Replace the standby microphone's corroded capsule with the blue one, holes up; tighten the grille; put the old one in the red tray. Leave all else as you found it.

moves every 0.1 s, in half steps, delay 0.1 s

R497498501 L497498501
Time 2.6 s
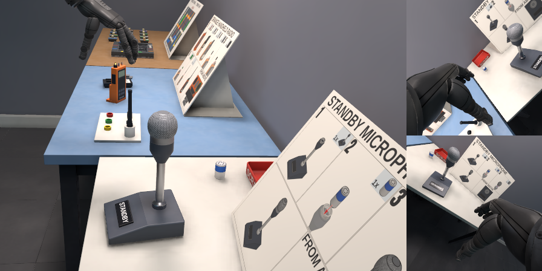C525 R430564351500600500600500501080t513490603i518589604m503590605r489590602l476588586e363522287 L458556450500600500400500499081t513510603i518411604m503410605r489410602l476412586e386513510

hold
Li501500500r500509501l500502501
Lm501500500r500536496l502520506
Li502500500m502500500r502554473l505545497
Lr502545457l506552474
Lr502522461l504534460
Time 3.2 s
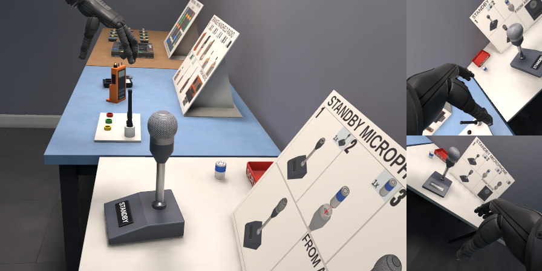C525 R430564351500600500600500501080t513490603i518589604m503590605r489590602l476588586e363522287 L458556450500600500400500499081t513510603i519411604m504410605r489445598l478433591e386513510

Lr501504479l502512467
Ll500501487
Ll501500498
Lr500499497l500499498
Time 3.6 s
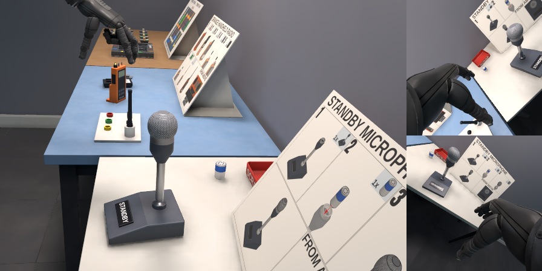C525 R430564351500600500600500501080t513490603i518589604m503590605r489590602l476588586e363522287 L458556450500600500400500499081t513511603i520411604m505410605r492467559l482468552e386513510

Ri501500500r500491501l500498501
Rm501500500r500464495l502480506 Lr500500498
Ri502500500m502500500r502446473l505455497 Lr500500499l500500499
Rr502455456l506448474
Rl504466460
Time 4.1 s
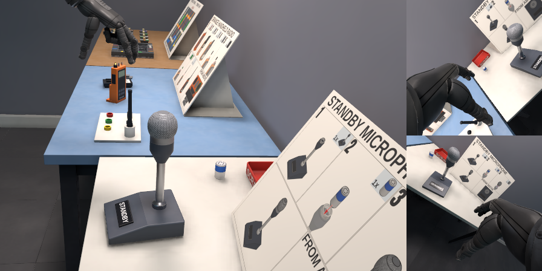C525 R430564351500600500600500501080t513490603i519589604m504590605r489555597l478567591e363522287 L458556450500600500400500499081t513511603i520411604m505410605r492466556l482467550e386513510

Rr501496480l502488467
Rl500499487
Rr500501496l500500496
Rr500501496l500501498 B503498501
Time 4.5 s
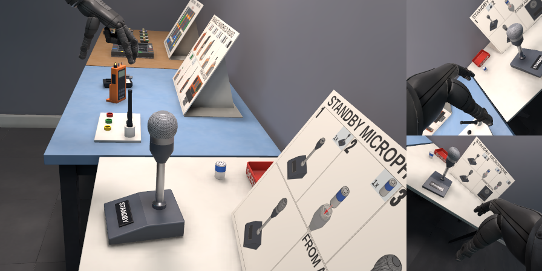C525 R430564351500600500600500501080t513489603i520589604m505590605r492533559l482532552e363522287 L458556450500600500400500499081t513511603i520411604m505410605r492466556l482467550e386513510

Rr500500498l501500499 B512493505
Rr500500499l500500499 B524487511
R506504496 B535480516
L509504495 B544475520
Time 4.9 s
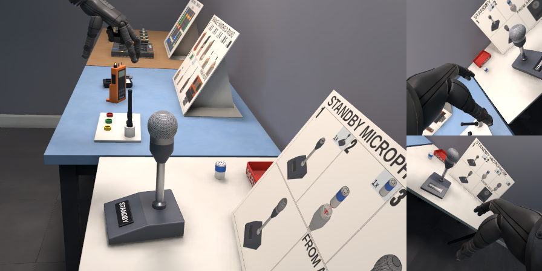C525 R434563350500600500600500502080t513489603i520589604m505590605r492533556l482532551e370522285 L461556451500600500400500498081t513511603i520411604m505410605r492466555l482467550e390513508

B551472523
B555470524
B555469525
B553471524
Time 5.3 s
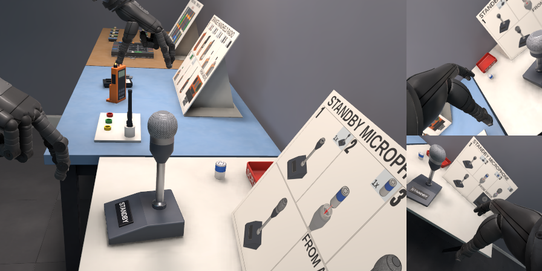C525 R460564346500600500600500509080t513489603i520589604m505590605r492534556l482532550e398522278 L480556448500600500400500491081t513511603i520411604m505410605r492466555l482467550e404513501

B548474521
B540478518
B530483514
B518490508
